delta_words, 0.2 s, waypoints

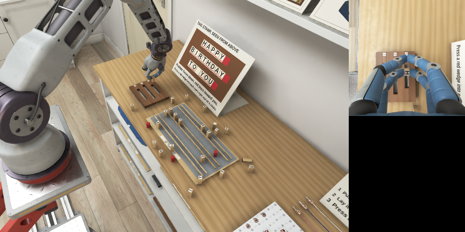R -102 741 1018, -24 90 36, 84 1 54, 0, tips 18 -4 146, 18 6 146, -18 11 147, -18 -12 147. Base. Camera 834, 1 72 70, 100 -1 0

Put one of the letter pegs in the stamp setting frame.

R left 1 down 19 away 1 cw 1t500512494i500483491m500479490r500521490 B500500500
